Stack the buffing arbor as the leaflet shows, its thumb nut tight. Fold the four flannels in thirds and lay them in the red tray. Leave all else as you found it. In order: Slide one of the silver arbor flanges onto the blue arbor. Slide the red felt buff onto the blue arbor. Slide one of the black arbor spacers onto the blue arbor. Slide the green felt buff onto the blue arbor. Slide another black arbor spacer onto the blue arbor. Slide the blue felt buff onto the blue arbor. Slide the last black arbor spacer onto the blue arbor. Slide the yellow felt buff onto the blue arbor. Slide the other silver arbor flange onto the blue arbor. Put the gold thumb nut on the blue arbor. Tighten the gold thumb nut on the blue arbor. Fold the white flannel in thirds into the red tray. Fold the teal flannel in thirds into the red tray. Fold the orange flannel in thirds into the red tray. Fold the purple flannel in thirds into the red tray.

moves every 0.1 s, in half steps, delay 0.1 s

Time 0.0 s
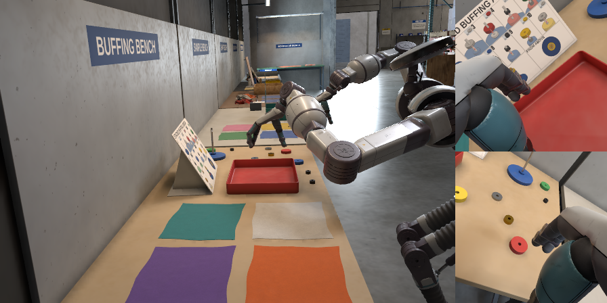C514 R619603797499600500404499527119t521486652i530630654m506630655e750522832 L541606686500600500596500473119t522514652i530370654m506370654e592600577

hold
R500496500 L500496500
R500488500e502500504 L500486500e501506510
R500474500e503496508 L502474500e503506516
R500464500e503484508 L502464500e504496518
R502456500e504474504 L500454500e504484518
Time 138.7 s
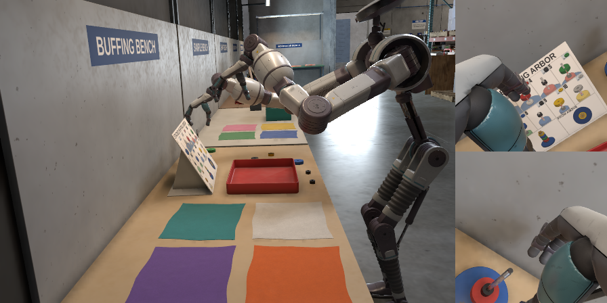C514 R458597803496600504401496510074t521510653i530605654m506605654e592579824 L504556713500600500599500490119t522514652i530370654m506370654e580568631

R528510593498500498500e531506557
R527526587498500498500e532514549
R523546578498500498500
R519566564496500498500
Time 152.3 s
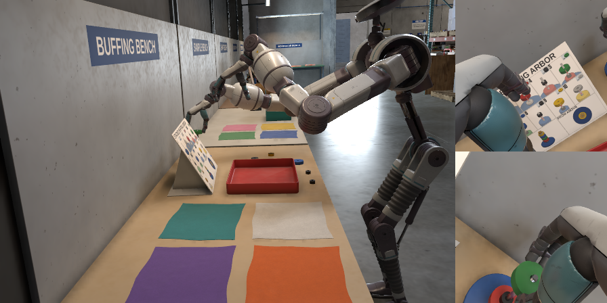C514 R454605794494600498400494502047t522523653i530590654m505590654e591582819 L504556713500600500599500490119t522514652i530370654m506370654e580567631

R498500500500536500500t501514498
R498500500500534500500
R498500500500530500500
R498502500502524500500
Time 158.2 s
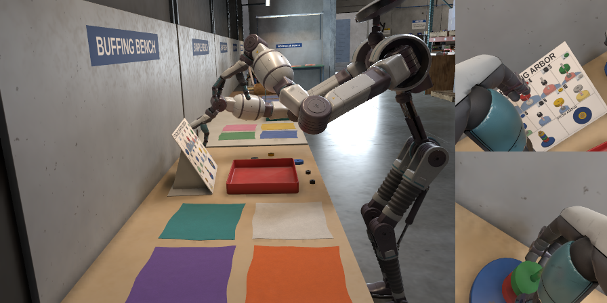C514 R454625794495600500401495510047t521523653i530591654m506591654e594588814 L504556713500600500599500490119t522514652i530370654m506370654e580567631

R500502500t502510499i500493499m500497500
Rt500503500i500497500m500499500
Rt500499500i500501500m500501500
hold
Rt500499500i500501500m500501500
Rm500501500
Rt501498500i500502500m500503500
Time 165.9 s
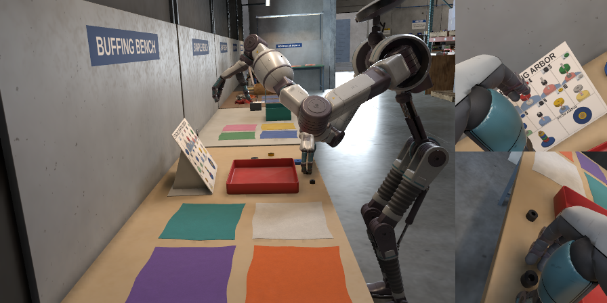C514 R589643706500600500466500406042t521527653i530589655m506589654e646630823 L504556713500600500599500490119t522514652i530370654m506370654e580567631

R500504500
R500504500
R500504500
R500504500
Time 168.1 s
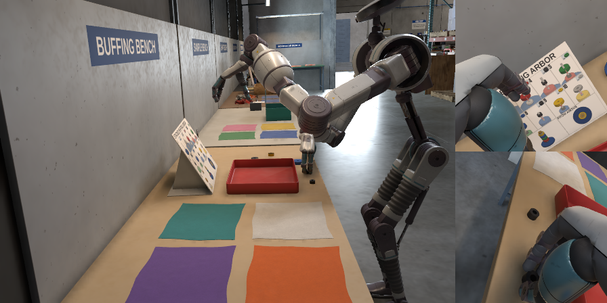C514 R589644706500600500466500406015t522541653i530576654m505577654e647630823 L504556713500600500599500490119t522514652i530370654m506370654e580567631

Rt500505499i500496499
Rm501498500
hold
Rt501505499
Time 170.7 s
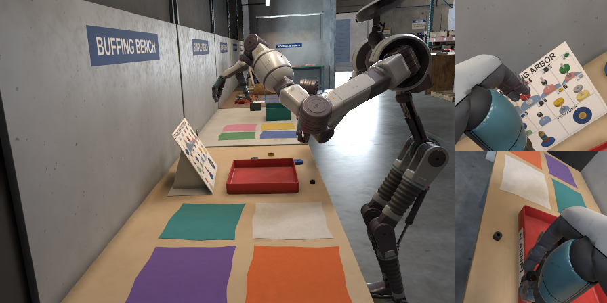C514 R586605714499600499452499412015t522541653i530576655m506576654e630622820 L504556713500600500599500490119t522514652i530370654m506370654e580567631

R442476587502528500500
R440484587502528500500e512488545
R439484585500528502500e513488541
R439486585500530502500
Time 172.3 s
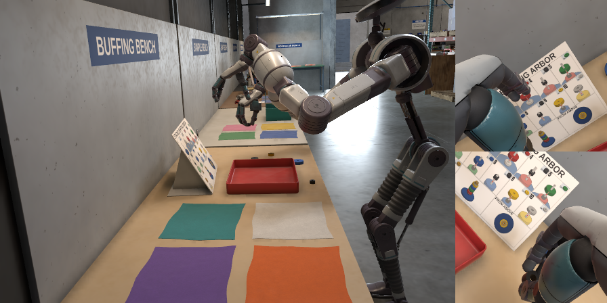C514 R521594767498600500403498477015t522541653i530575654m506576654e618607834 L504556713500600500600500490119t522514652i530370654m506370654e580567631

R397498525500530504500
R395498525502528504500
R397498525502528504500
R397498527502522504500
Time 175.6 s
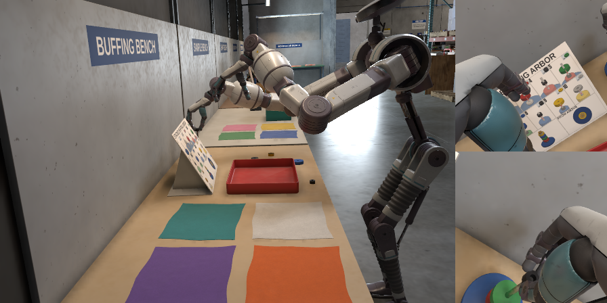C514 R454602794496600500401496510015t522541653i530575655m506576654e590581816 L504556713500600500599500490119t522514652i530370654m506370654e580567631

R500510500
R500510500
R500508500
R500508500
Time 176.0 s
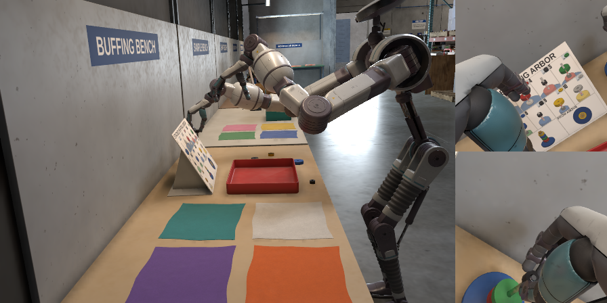C514 R454604794496600500401496510015t522541653i530575655m506576654e590582816 L504556713500600500599500490119t522514652i530370654m506370654e580567631

R500506500
hold
R500502500
R500502500
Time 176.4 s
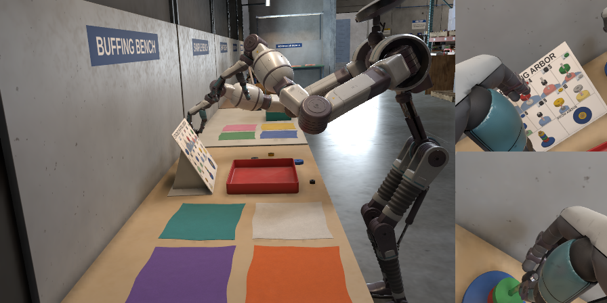C514 R454605794496600500401496510015t522541653i530575655m506576654e591582816 L504556713500600500599500490119t522514652i530370654m506370654e580567631

R500504500
R500504500
R500504500e501498506
R500504500
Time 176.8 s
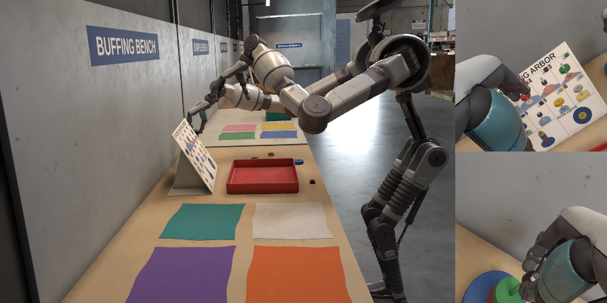C514 R454606794496600500401496510015t522541653i530575655m506576654e591582816 L504556713500600500599500490119t522514652i530370654m506370654e580567631

R500506500
R500510500
R500512500
R500512500
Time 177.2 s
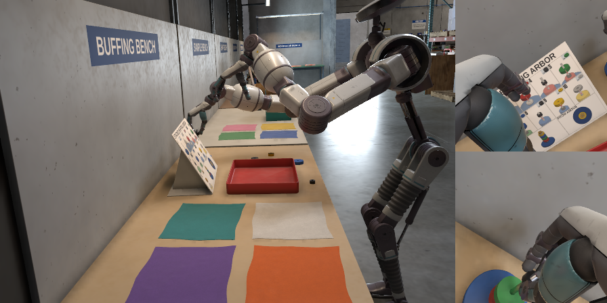C514 R454608794496600500401496510015t522541653i530575655m506576654e591582816 L504556713500600500599500490119t522514652i530370654m506370654e580567631

R500512500
R500512500
R500512500
R500512500
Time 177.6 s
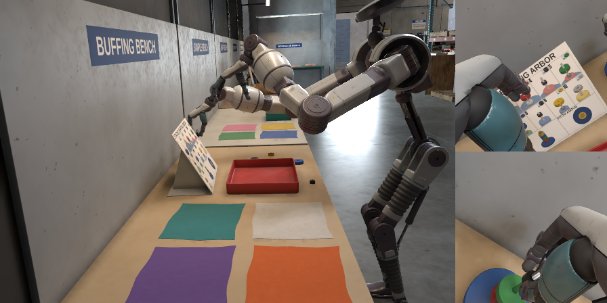C514 R454610794496600500401496510015t522541653i530575655m506576654e591583816 L504556713500600500599500490119t522514652i530370654m506370654e580567631

R500512500
R500512500
R500512500
R500512500
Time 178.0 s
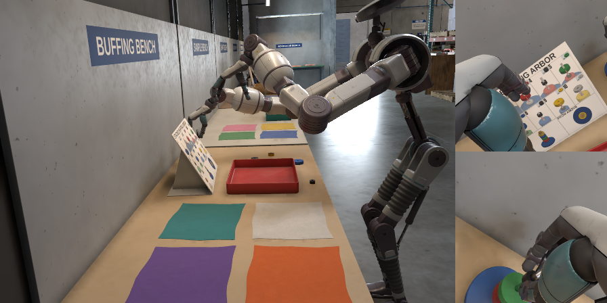C514 R454613794496600500401496510015t522541653i530575655m506576654e592584816 L504556713500600500599500490119t522514652i530370654m506370654e580567631

R500512500
R500512500
R500512500
R500512500m500496498
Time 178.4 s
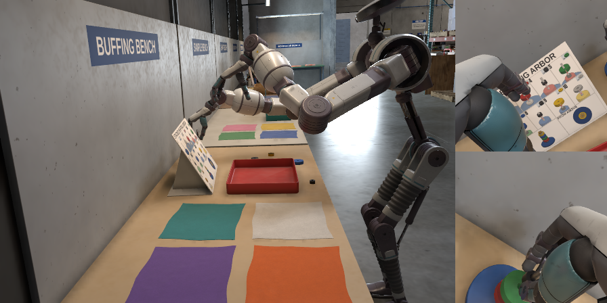C514 R454615794496600500401496510015t522541653i530575655m506576654e592585816 L504556713500600500599500490119t522514652i530370654m506370654e580567631

R500514500
R500512500
R500512500
R500512500
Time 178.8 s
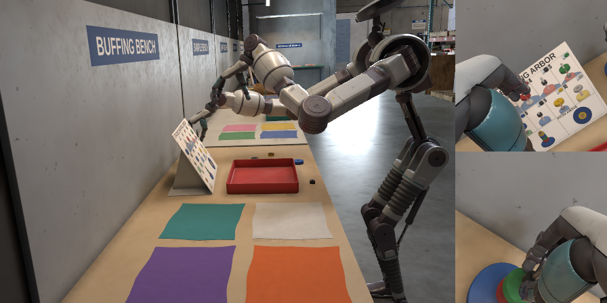C514 R454618794496600500401496510014t522541653i530575654m506575653e593586815 L504556713500600500599500490119t522514652i530370654m506370654e580567631

R502514500
R500512500
R500512500
R500510500
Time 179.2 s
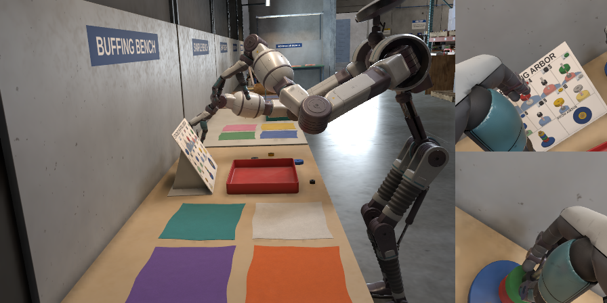C514 R454620794496600500401496510014t522541653i530575654m506575653e593587815 L504556713500600500599500490119t522514652i530370654m506370654e580567631

R500508500
R500504500t501508498i499494498
hold
hold
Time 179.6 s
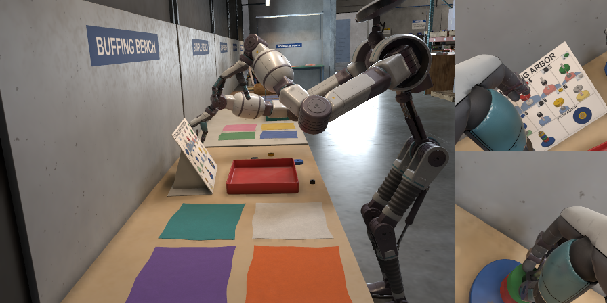C514 R454622794496600500401496510014t522541653i530575654m506575653e593587815 L504556713500600500599500490119t522514652i530370654m506370654e580567631

hold
Rt501505499i500496499m500498499
Rt500501500i500499500m500499500
Rt500499500i500501500m500501500
hold
Rt500499500i500501500m500501500
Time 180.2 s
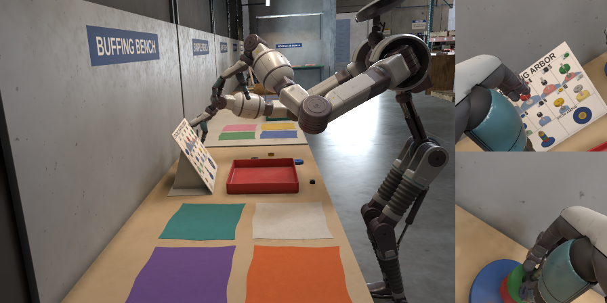C514 R454622794496600500401496510016t522539653i530576655m505576654e593587815 L504556713500600500599500490119t522514652i530370654m506370654e580567631

Rt500499500i500501500m500501500
Rt500496500i500504500m500504500
Rt500491500i500509500m500509500
Rt500489500i500510500m500509501
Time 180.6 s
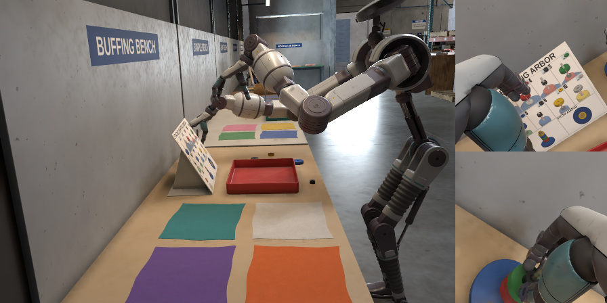C514 R454622794496600500401496510020t522538653i530578655m505578654e593587815 L504556713500600500599500490119t522514652i530370654m506370654e580567631

Rt500493500
Rt500498500
hold
R500496500t500499500i500501500m500502500
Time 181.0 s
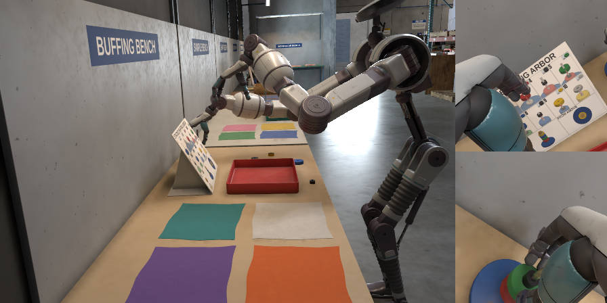C514 R454622794496600500401496510038t521529653i530587655m505587655e593587815 L504556713500600500599500490119t522514652i530370654m506370654e580567631

R500480500t500495500i500504500m500505500
R500462502t500492500i500508500m500508500
R500440502t500490500i500509500m500509500
R500428500t500493500
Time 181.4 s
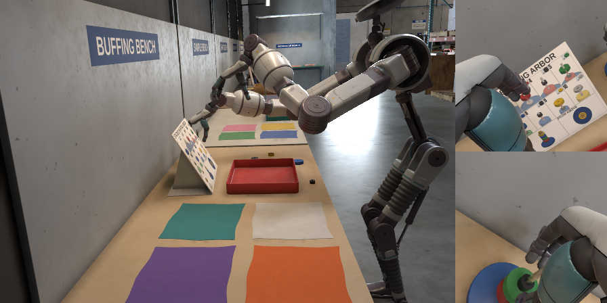C514 R454615794496600500401496510053t521521653i530595655m505595655e592585815 L504556713500600500599500490119t522514652i530370654m506370654e580567631

R500420498
R500424500
R500440500
R500460500
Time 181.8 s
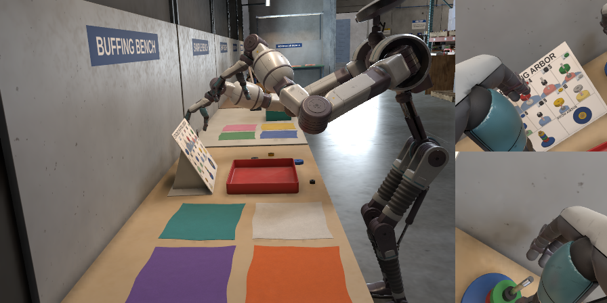C514 R454601794496600500401496510060t521518653i530598655m505598655e590581816 L504556713500600500599500490119t522514652i530370654m506370654e580567631

R498480500
hold
hold
hold
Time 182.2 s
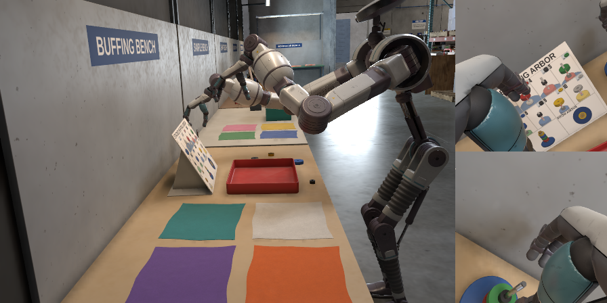C514 R454597794496600500401496510060t521518653i530598655m505598655e589578816 L504556713500600500599500490119t522514652i530370654m506370654e580567631

R514500495e509508513
R533498489
R554498482
R570496476i500501500
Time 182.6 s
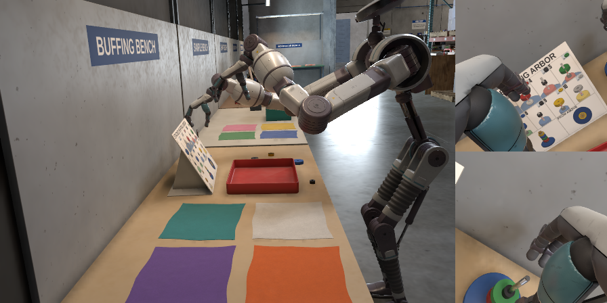C514 R460597792496600501401496510060t521518653i530598655m505598655e592583819 L504556713500600500599500490119t522514652i530370654m506370654e580567631

R587496471t500496500i500504500m500504500
R597496466500496498500t500493500i500508500m500508500
R601500466500494498500t500493500
R601504464500494496500
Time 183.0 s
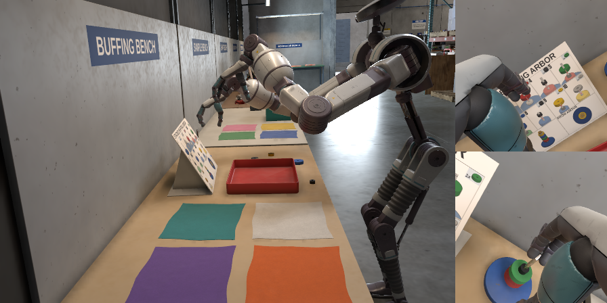C514 R479596786495600501400495508072t521512653i530605655m505605655e602595825 L504556713500600500599500490119t522514652i530370654m506370654e580567631

R603512465498494496500e548544524
R601516464498492496500
R601522466498492496500
R599526466500492496500
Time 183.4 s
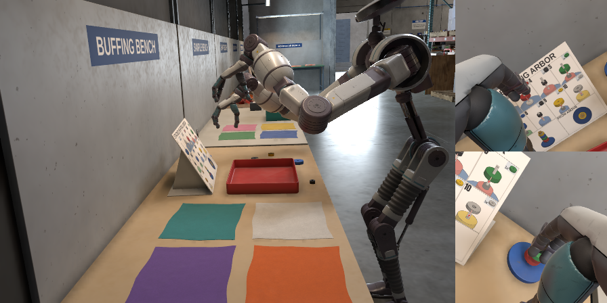C514 R500599778496600500400496503075t521510653i530606655m505606655e613604829 L504556713500600500599500490119t522514652i530370654m506370654e580567631

R599530466500492496500
R599532466498492496500
R599532466498494496500
R599532466500494496500
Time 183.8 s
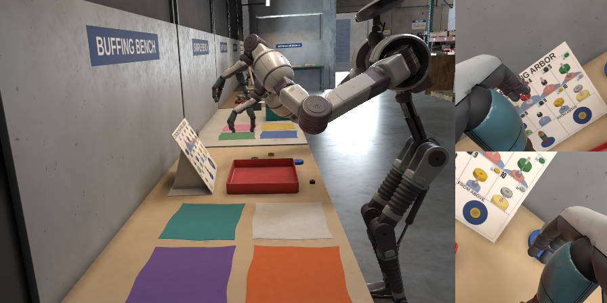C514 R521605771497600500400497498075t521510653i530606655m505606655e625613832 L504556713500600500599500490119t522514652i530370654m506370654e580567631

R597530466500492496500e553532515
R597532466498492496500e555530515
R599532466498492496500
R599532466500492496500
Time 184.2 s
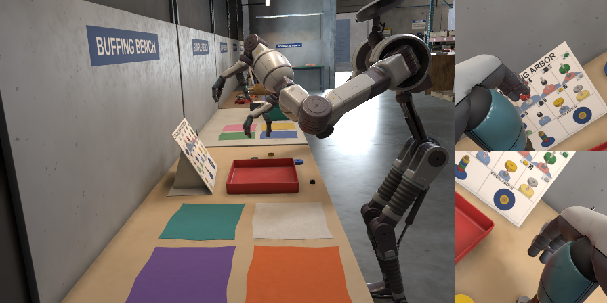C514 R541612764498600500400498493075t521510653i530606655m505606655e637620835 L504556713500600500599500490119t522514652i530370654m506370654e580567631

R599532466500492498500
R597532466500494498500
R597532466500494496500
R597534466500492496500
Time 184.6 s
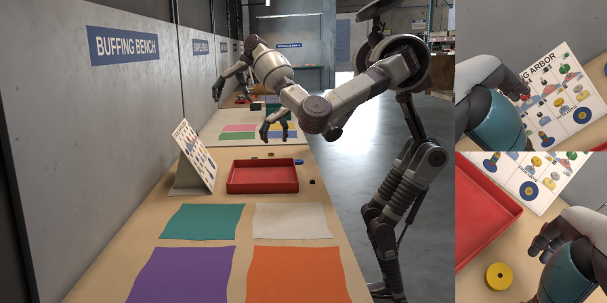C514 R561618757498600500401498488075t521510653i530606655m505606655e650626835 L504556713500600500599500490119t522514652i530370654m506370654e580567631

R593544468e567520510
R587554471498494498500e571518512
R570560478e569516510
R552562482e564514507
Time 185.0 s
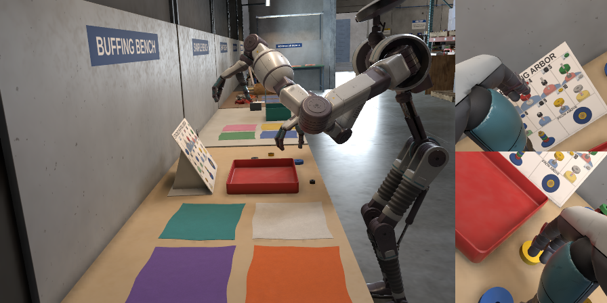C514 R577627752499600500401499484075t521510653i530606655m505606655e661629837 L504556713500600500599500490119t522514652i530370654m506370654e580567631

R533552487
R521540492
R508522497
hold
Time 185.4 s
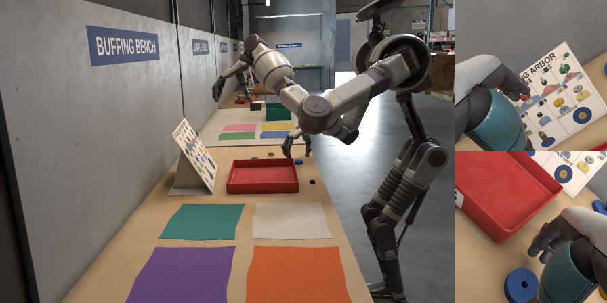C514 R584637749500600500401500484075t521510653i530606655m505606655e672631838 L504556713500600500599500490119t522514652i530370654m506370654e580567631

hold
hold
R500502500
R500508502
R500512502
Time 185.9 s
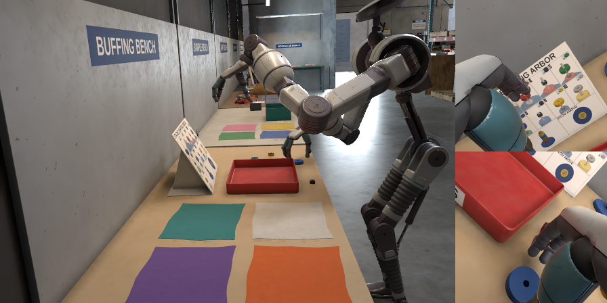C514 R584638749500600500401500484075t521510653i530606655m505606655e672631838 L504556713500600500599500490119t522514652i530370654m506370654e580567631

R500512502
R502512500
R502512500
R500512500
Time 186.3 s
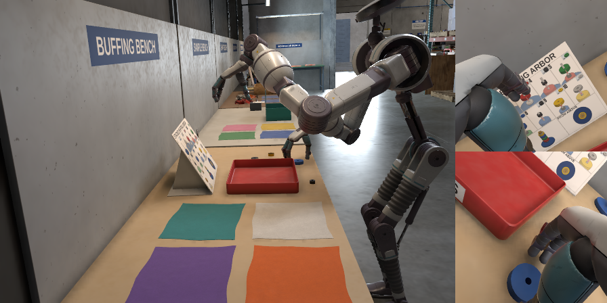C514 R584640750500600500401500484075t521510653i530606655m505606655e674631839 L504556713500600500599500490119t522514652i530370654m506370654e580567631

R500512500
R500510500
R500506500
R500504500
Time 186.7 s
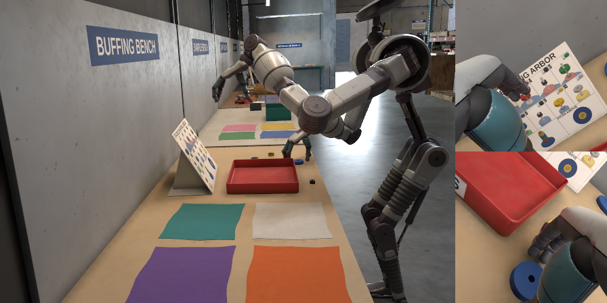C514 R584642750500600500401500484075t521510653i530606655m505606655e675632839 L504556713500600500599500490119t522514652i530370654m506370654e580567631

R500504500
R500504500
R500504500
R500506500
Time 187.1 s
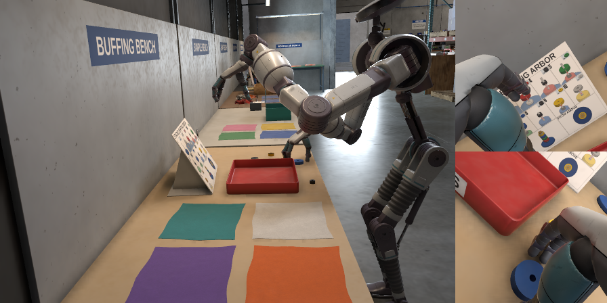C514 R584643750500600500401500484075t521510653i530606655m505606655e676632839 L504556713500600500599500490119t522514652i530370654m506370654e580567631

hold
R500500500
Rm501501500
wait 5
Rt500502500i500498500m500498500
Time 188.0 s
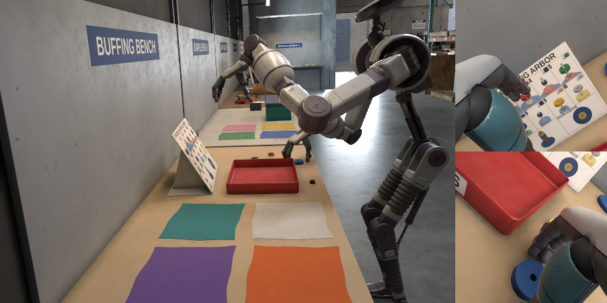C514 R584644750500600500401500484076t521510653i530606655m506606654e676632839 L504556713500600500599500490119t522514652i530370654m506370654e580567631

Rt500506500i500495500m500495500
Rt500509500i500491500m500492500
Rt500511500i500490500m500490500
Rt500511500i500489500m499489500
Rt500509500i500495500m499490500
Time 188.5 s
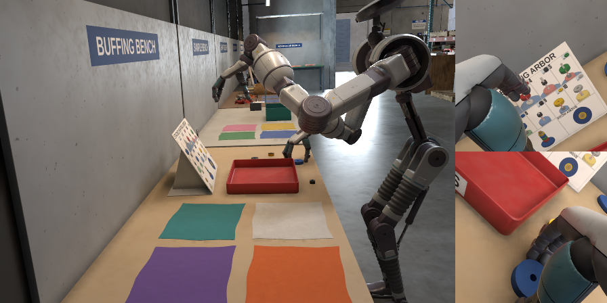C514 R584644750500600500401500484056t521520653i530596655m506597655e676632839 L504556713500600500599500490119t522514652i530370654m506370654e580567631

Rt500497500i499500500m500495500
Rt500501500i500498500m500500499
Rt501508499i500494499m500499499
Rt501515498i500491499m500498499
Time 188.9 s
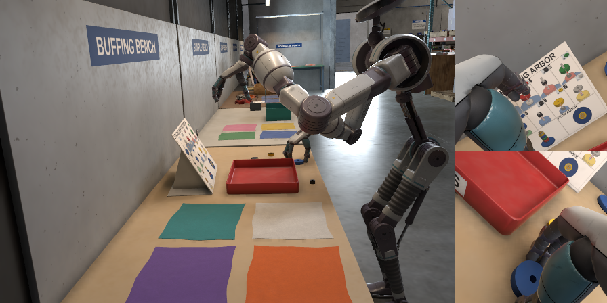C514 R584644750500600500401500484051t521521653i530592655m506593654e676632839 L504556713500600500599500490119t522514652i530370654m506370654e580567631

hold
Rt501514497i500489498m500494499
Rt501514498
Rm500494499
